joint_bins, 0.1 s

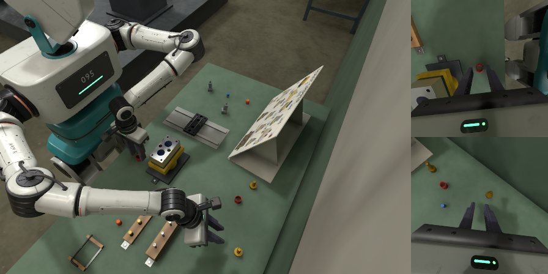R joints 96 21 -113 60 -77 47 7, 699 -122 71, 41 23 -88, 50 -87 0, 28. L joints 99 8 -108 121 -90 71 22, 272 -9 35, 0 0 -100, -100 0 0, 39. Torso joints 372. Base. Camera 781 -351 882, -31 52 -80, 86 52 1

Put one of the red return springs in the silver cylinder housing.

128 128 128 128 128 128 128 55 127 128 127 128 127 127 128 79 128 128 128 128
